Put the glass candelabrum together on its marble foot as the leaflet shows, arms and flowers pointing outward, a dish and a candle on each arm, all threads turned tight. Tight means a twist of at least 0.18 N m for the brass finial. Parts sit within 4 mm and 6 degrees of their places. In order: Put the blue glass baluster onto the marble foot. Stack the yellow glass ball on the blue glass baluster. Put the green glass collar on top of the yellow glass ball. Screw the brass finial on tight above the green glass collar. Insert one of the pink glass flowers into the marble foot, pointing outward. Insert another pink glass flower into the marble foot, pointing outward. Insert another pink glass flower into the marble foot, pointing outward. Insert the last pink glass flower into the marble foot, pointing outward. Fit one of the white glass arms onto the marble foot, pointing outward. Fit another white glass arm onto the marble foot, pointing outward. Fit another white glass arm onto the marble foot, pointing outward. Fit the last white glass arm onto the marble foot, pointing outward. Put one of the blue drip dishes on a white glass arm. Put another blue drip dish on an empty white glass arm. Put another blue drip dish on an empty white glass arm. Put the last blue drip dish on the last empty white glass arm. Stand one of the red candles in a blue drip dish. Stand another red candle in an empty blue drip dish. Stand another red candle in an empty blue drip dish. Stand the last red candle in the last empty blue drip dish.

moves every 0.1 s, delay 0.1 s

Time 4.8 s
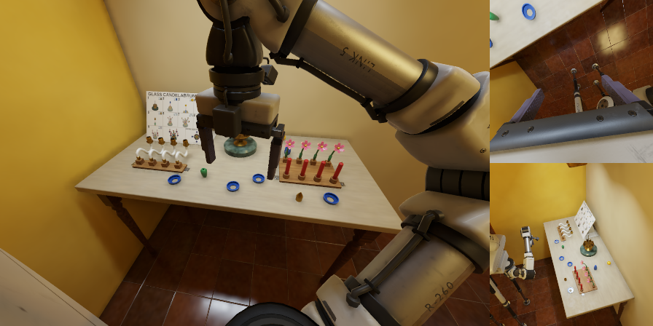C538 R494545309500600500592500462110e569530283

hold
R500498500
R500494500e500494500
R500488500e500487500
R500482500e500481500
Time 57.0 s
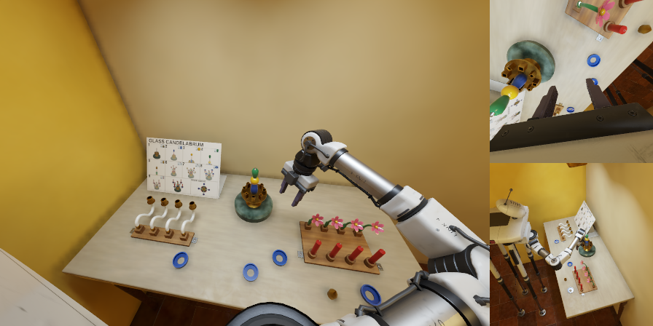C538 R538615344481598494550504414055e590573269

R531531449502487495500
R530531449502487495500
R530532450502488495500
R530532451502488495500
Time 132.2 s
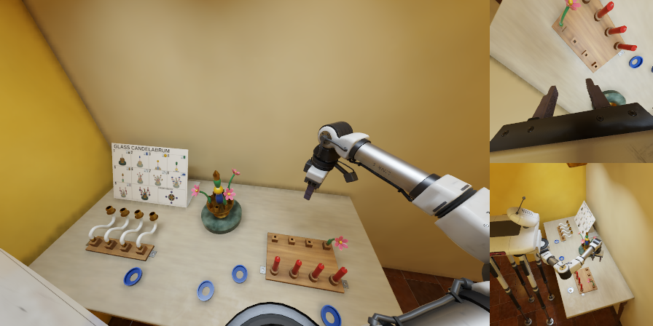C538 R558609347498600503430500428054e589555263

R530517459500538501500
R530517460500538500500
R529518461501536500500
R527519464501534500500
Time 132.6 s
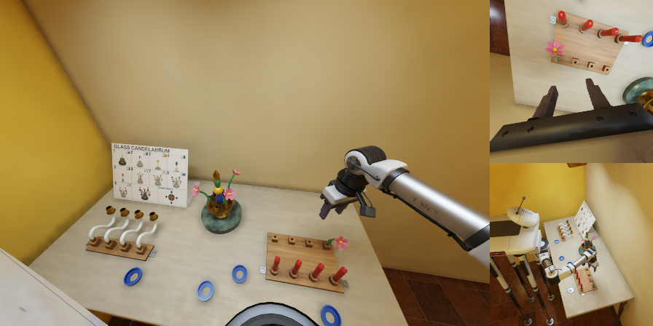C538 R571616329499600505403500477054e590556241

R522520471500528500500
R516521478500520500500
R509520487500512500500
R504517494
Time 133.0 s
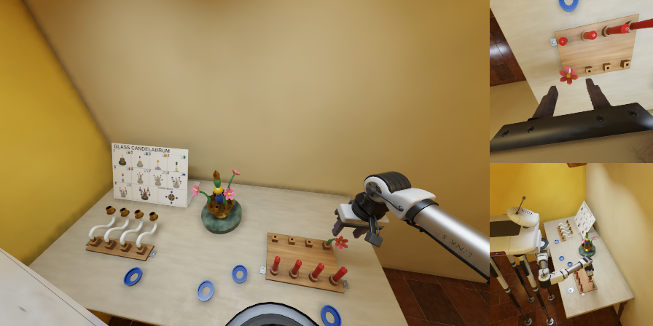C538 R579625317501600506401500514054e589557225

R501510499500501500500
hold
hold
hold
R501508500
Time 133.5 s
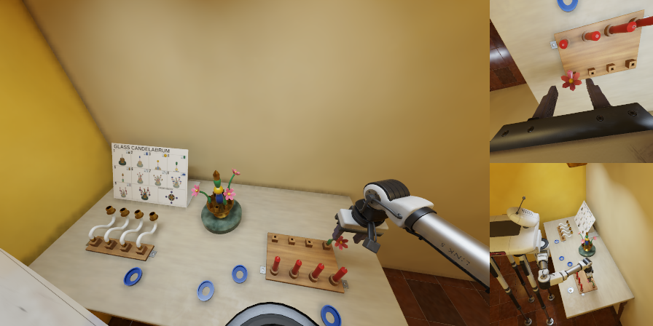C538 R580628317501600506401500516054e589559224

R501517500
R500522501
R499521501
R500517500
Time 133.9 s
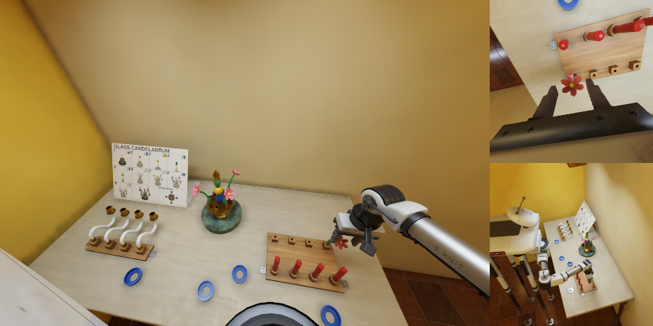C538 R580634317501600506401500516054e590562225

R500511500
R500505500
R500502500
hold
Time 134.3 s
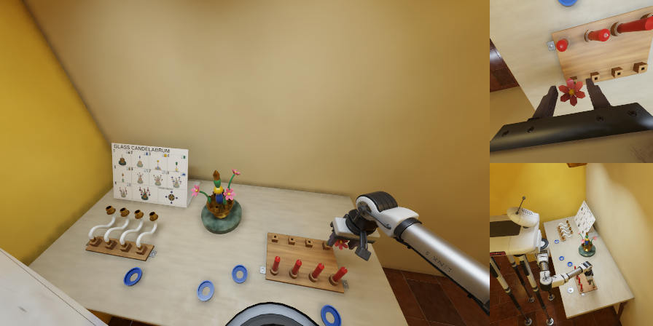C538 R580639317501600506401500516054e590564225

R500500500500500500494
hold
hold
R500500500500500500494
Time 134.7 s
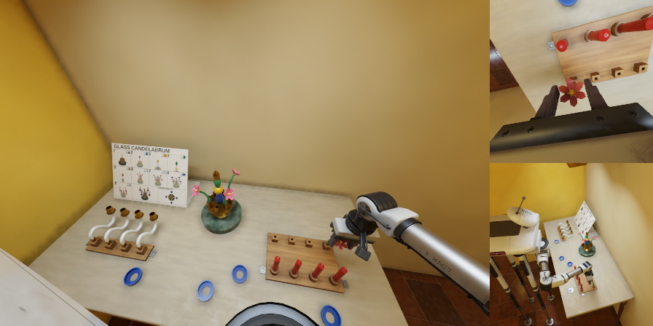C538 R580640317501600506401500516048e590565225

hold
R500500500500501500494
hold
hold
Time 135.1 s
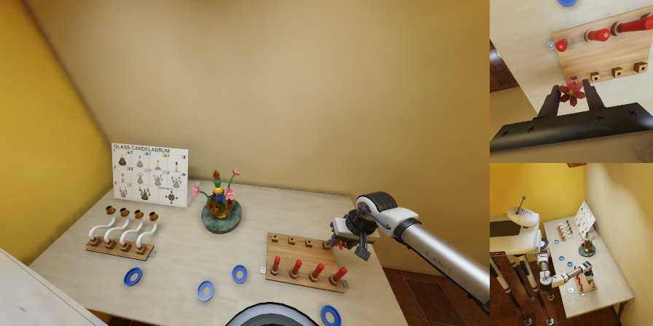C538 R580640317501600506401500517042e590565225

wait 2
R500492500
R500485499
R500480499
R499478500500498500500
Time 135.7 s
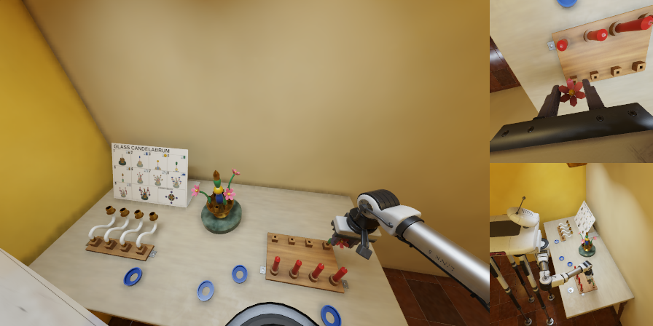C538 R580636317501600506401500517042e590563225

R493475505500493500500
R486472511499486499500
R477470519499477499500
R470469525500470500500
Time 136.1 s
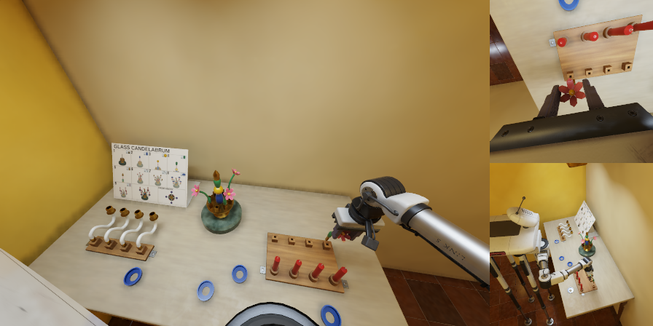C538 R577626319501600505400500506042e589558227

R466469529500466500500
R464470531500465499500
R463472531500464499500
R463472531500464499500
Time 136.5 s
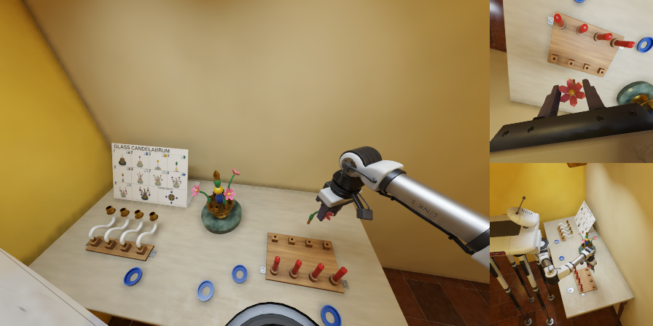C538 R563613331499600505409501459042e590553242

R463472531501464500500
R462472531501465500500
R462473531501465500500
R461473531501464500500
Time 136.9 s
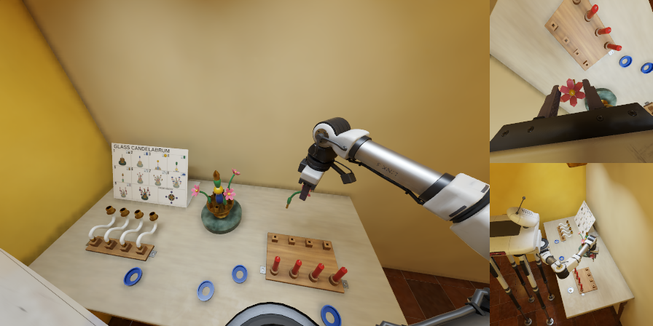C538 R547600344498600504442502418042e588551261

R461473530501464500500
R460472530501465500500
R459473529501465500500
R459474530501465500500
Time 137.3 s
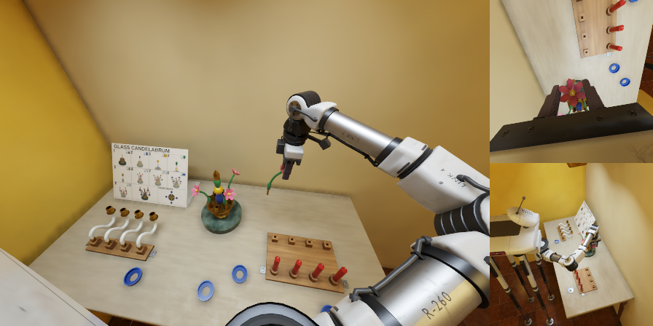C538 R530589357496600503491503400042e580548281

R459475530501465500500
R458476529501465500500
R457478529501464500500
R456480529501464499500
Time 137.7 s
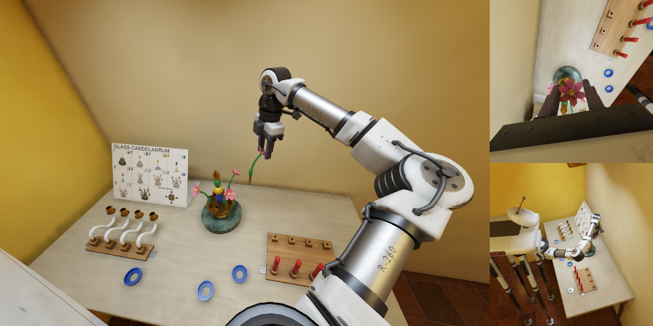C538 R512578370494600501543504410042e567546300

R455484529502464498500
R454489528503464497500
R454497527504464497500
R454504526505463496500
